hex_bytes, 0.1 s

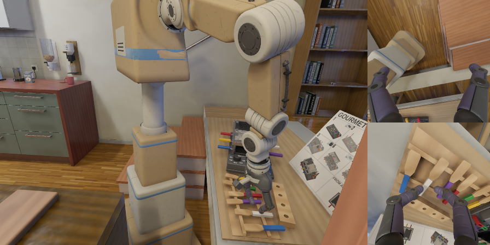R 241 452 481, 16 98 7, -41 0 91, 21, tips 0 -19 146, 0 19 147. L -225 336 1294, 0 100 0, 27 -1 96, 126, tips 0 90 136, 0 -90 137. Base. Camera 515, 1 35 94, 100 -3 0

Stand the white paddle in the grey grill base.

7F77FD7F87D57F5725D55800800800800800800800800800800800800000800800800800800800800800800
